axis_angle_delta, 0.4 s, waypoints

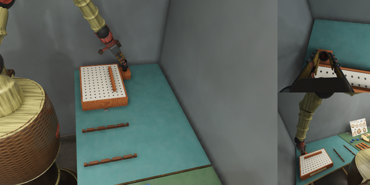R 544 520 977, 48 14 -87, 28 -96 0, 33. Base. Camera 432 -581 1743, 15 72 -68, 99 -14 8

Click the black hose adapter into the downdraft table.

position: 0.0 0.0 -0.3; gripper: 0.1
base: 0.0 0.0 0.0
